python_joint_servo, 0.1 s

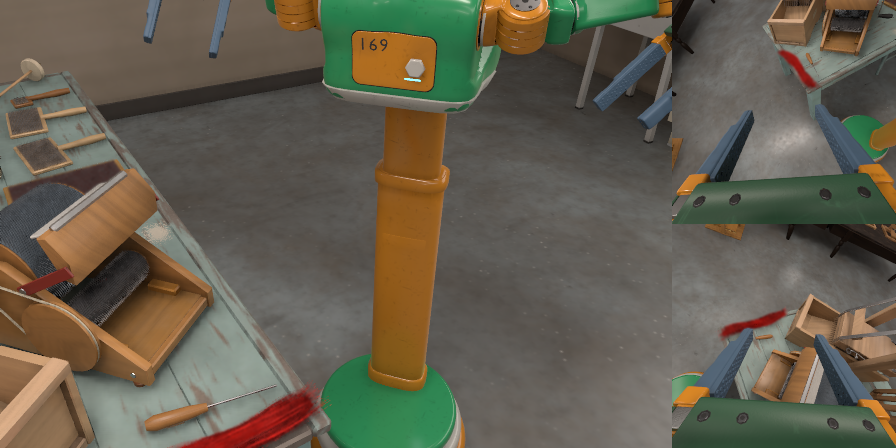R joints 75 134 -31 140 -54 61 -9, 288 -272 556, 76 12 -64, 37 -89 26, 80. L joints 64 115 -46 92 -33 87 -74, 289 326 535, 47 -60 -65, -86 -48 -18, 80. Torso joints 846. Camera 1038 221 827, -78 -27 -56, -33 95 -1
right.servo_j([1.311, 2.337, -0.539, 2.435, -0.935, 1.061, -0.150])
right.gripper.move(0.080)
left.servo_j([1.119, 2.001, -0.797, 1.607, -0.578, 1.525, -1.298])
left.gripper.move(0.080)
torso.move(0.846)

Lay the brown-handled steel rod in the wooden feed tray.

right.servo_j([1.298, 2.330, -0.515, 2.417, -0.925, 1.073, -0.150])
left.servo_j([1.108, 1.998, -0.767, 1.594, -0.576, 1.542, -1.286])
torso.move(0.821)
